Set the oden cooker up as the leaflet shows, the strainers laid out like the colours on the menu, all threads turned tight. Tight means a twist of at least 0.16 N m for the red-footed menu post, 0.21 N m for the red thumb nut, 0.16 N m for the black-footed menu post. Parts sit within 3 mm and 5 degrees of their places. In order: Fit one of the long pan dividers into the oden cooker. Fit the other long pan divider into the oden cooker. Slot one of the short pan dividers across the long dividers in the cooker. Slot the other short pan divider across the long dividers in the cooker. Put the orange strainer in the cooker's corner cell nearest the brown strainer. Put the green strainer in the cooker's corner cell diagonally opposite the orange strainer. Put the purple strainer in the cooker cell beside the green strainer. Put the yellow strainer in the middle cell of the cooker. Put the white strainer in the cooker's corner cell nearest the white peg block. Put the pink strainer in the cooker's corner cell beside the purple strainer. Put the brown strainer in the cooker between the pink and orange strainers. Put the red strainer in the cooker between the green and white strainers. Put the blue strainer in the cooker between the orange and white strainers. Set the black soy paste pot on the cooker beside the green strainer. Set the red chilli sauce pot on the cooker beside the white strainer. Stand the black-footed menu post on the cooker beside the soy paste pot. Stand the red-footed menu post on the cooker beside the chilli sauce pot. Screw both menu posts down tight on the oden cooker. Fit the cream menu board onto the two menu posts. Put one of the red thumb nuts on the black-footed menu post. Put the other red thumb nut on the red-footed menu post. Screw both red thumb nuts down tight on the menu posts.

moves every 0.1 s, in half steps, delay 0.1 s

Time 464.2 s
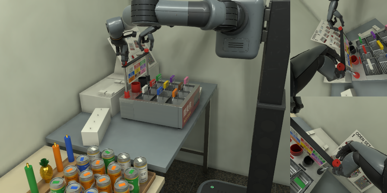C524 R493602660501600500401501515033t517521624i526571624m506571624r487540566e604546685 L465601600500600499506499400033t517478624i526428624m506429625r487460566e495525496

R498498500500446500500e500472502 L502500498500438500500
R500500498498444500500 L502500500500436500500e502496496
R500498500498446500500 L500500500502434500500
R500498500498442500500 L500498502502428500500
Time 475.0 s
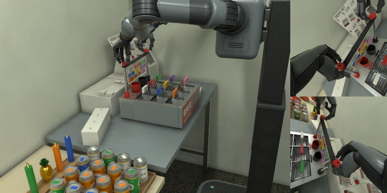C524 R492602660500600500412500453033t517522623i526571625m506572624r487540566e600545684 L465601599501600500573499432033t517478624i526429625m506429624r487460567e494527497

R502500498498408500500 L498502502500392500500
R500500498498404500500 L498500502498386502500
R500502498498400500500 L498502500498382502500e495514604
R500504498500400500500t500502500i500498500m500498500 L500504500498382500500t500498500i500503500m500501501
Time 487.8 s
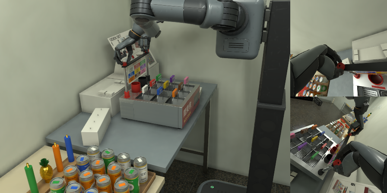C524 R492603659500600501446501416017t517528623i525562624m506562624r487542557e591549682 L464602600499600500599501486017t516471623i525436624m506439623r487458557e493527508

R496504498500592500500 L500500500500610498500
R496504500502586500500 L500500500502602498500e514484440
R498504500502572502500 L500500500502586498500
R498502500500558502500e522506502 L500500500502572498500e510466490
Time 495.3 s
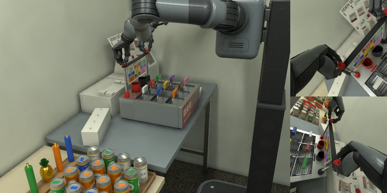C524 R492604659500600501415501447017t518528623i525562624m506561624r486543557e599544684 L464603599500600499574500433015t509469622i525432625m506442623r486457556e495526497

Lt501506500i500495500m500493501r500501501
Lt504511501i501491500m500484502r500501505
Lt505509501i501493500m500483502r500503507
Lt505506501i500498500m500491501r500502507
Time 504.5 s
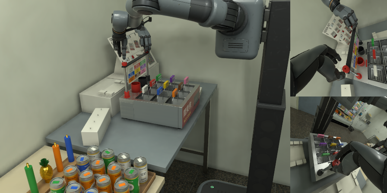C524 R492603660500600500535500406020t518528624i525565625m506564624r487541566e567551671 L464593600500600499524499403039t517482623i526426624m506426624r487460566e497519496

Rt502532486i499486494m500488494
Rt502532487i499484495m500486494r500500497
Rr500500497
L502498496
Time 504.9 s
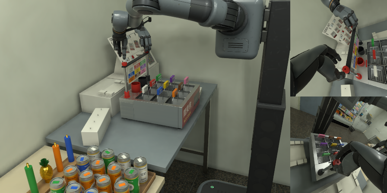C524 R492603660500600500535500406018t518529623i525565624m506564624r487541562e567551671 L464593600500600499524499403039t517482623i526426624m506426624r487460566e497519496

Rr500500497 L502498496
hold
hold
R500498498500546500500r500501498e542498526
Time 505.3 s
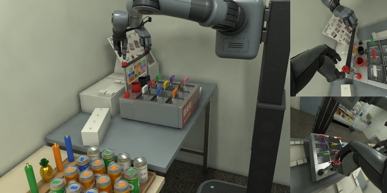C524 R492603660500600500535500406018t518529623i525565624m506563624r487541559e567551671 L464593600500600499524499403039t517482623i526426624m506426624r487460566e497519495

R500498498502594500500
R498498498502612502500
R496500500502612502500m500484493r500501499e604484545
R492500500500608500500t510531487i499487495
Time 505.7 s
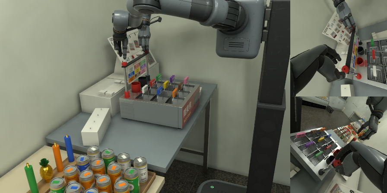C524 R493603660501600501462501408017t510531622i525562624m506565624r487542557e587550681 L465593600500600499524499403039t517482623i526426624m506426624r487460566e497519495

R494502498500490500500
Rt514531488m500483493
R494502500
Rm500486494
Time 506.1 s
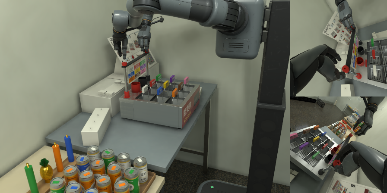C524 R493603660501600501466501406017t515529623i525563624m506564624r486542557e586550681 L464593600500600499524499403039t517482623i526426624m506426624r487460566e497519495

hold
R498502498500504500500
R494500498500514500500
R494500496498528500500
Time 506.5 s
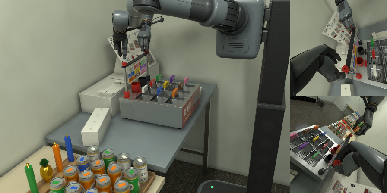C524 R493603660501600501463501407017t514529623i525563624m506564624r486542557e586550681 L464593600500600499524499403039t517482623i526426624m506426624r487460566e497519495

R494500496498536502500
R492500498500538502500t510533487
R492500498500532500500
R492500500500524500500t513533486m500484493
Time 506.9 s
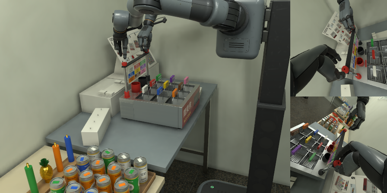C524 R493603659501600500442501419017t511529623i525561623m506564624r486542557e592549683 L465593600500600499524499403039t517482623i526426624m506426624r487460566e497519495

R496502500500498500500
hold
Rt514533486i499489496
R496502498500502500500
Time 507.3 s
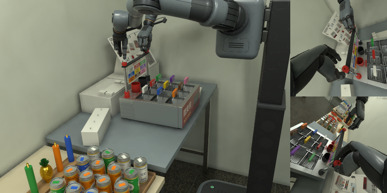C524 R493603659501600500444501417017t513529623i525562623m506564624r486542557e592549683 L464593600500600499524499403039t517482623i526426624m506426624r487460566e497519495

hold
R498500500500500500500
hold
hold
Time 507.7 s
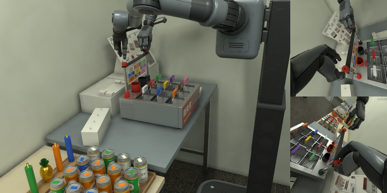C524 R493603659501600500445501416017t515529623i525562624m506564624r486542557e592549682 L464593600500600499524499403039t517482623i526426624m506426624r487460566e497519495

hold
R500500500500500500500
hold
hold
hold
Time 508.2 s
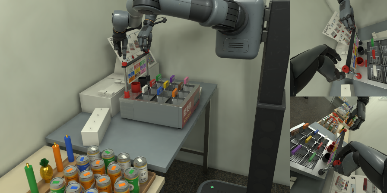C524 R493603660501600500446501416017t516529623i525562624m506564624r486542557e592549682 L464593600500600499524499403039t517482623i526426624m506426624r487460566e497519495

hold
R500500500500500500500
hold
Rt512533486i499488496
hold
R500500498500504500500t507521493i499493498m500490496 L500490500t500502500i500497500m500496500
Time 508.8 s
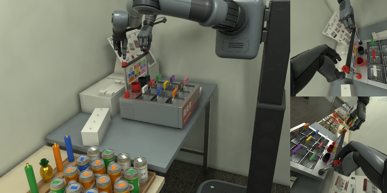C524 R493603660501600500447501415017t517529623i525562624m506564624r486542557e592550682 L464593600500600499524499403039t517482623i526426624m506426624r487460566e497519495

R498500498500508500500t500504499i500499499m500498499 L500464500
R496500498500508500500t499499500i500501500m500501500 L502440496500498500500i500497500
R496500500500506500500t500499500i500502500m500501500 L506432480500492500500
Rt500499500i500502500m500502500 L508440456500484500500
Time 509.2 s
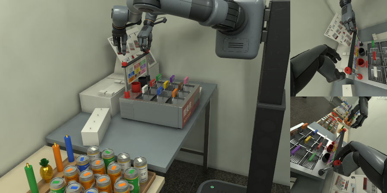C524 R493603659501600500444500417021t516527624i525564624m506566624r486542557e592549683 L465584599500600499525499403044t517483623i526423624m506422624r487460566e499515492

Rt500499500i500502500m500503500 L510460428500476500500
Rt500493499i501507500m500507500r500499503 L515478408500468498500e548482418
Rt501487499i501515500m500511500r500499505 L517484400502464498500e556488416
Rt501490500i501512501m500508500r500499505 L517484408500468500500
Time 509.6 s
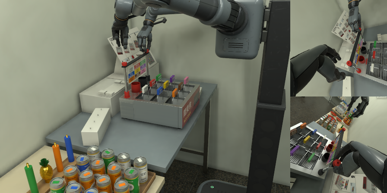C524 R492603660501600500443500418032t516522623i526570624m506571624r487542559e592549683 L467576583500600499544500410044t517483623i526423624m506422624r487460566e509511474

Rt501496500i500505500r500499505 L516488426500474500500
R500490500i500499500r500499505 L510494448500480498500
R500462502 L504500476498490498500
R500436502
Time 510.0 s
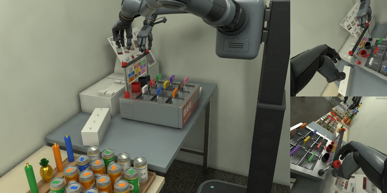C524 R493601659501600500443500418045t517516623i526578624m506577624r487540565e592548683 L470574568500600500560500420044t517483623i526423624m506422624r487460566e517512465

R500424500r500500501
R504420498500506500500
R518426498500518498500 L500498498
R532438500500532500500e554454510
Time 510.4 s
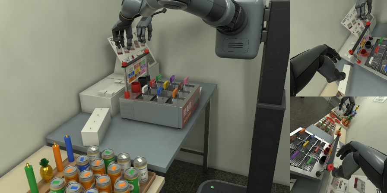C524 R493585659501600500440500420045t517516623i526577624m506577624r487540567e595542684 L469574568500600499560499420044t517483623i526423624m506422624r487460566e517512465

R548466502502548500500
R558484504502558500500
R560492502500562500500
R558492502500562500500
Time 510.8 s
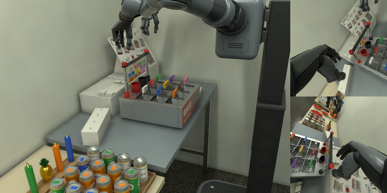C524 R504577660501600501415501448045t517516623i526577624m506577624r487540567e614531684 L470574568500600500560499420044t517483623i526423624m506422624r487460566e517512465

R556492500500560500500
R556492500500560500500
R556492502500562500500
R550492502500554500500
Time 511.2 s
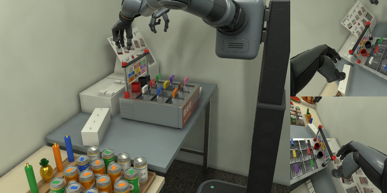C524 R517576660500600500400501491045t517516623i526577624m506577624r487540567e631519678 L470574568500600500560499420044t517483623i526423624m506422624r487460566e517512465

R532494502500536502500
R516498502498520500500
R512498506498514500500
R512496506500514500500e512468480
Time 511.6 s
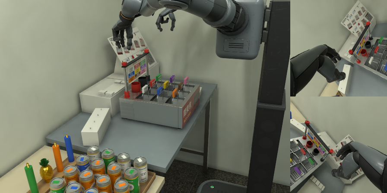C524 R523574660500600500401500516045t517516623i526577624m506577624r487540567e637514674 L470574568500600500560500420044t517483623i526423624m506422624r487460566e517512465

R510500498500510498500e502456476
R506502490500504498500e496468484
R502500494
hold
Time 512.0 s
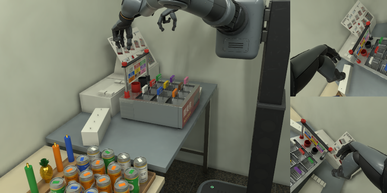C524 R525574660500600500402500522045t517516623i526577624m506577624r487540567e637508671 L470574568500600499560500420044t517483623i526423624m506422624r487460566e517512465

hold
hold
R500500500
L502500500
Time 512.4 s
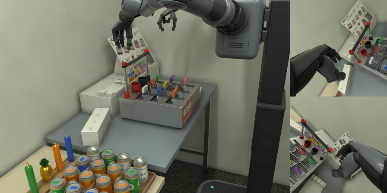C524 R525574660500600500402500522045t517516623i526577624m506577624r487540567e637508671 L470574568500600499560499420044t517483623i526423624m506422624r487460566e517512465

hold
L500500502
hold
hold
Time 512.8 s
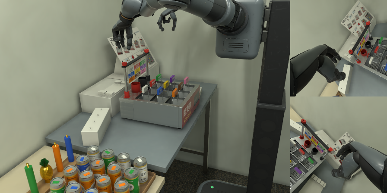C524 R525574660500600500402500522045t517516623i526577624m506577624r487540567e637508671 L470574568500600499560500420044t517483623i526423624m506422624r487460566e516512465

hold
hold
hold
hold
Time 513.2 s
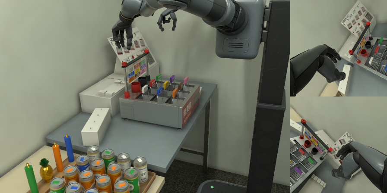C524 R525574660500600500402500522045t517516623i526577624m506577624r487540567e637508671 L470574568500600499560500420044t517483623i526423624m506422624r487460566e516512465

hold
hold
hold
hold
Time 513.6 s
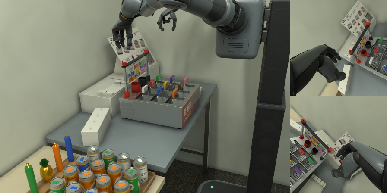C524 R525574660500600500402500522045t517516623i526577624m506577624r487540567e637508671 L470574568500600499560499420044t517483623i526423624m506422624r487460566e516512465

done
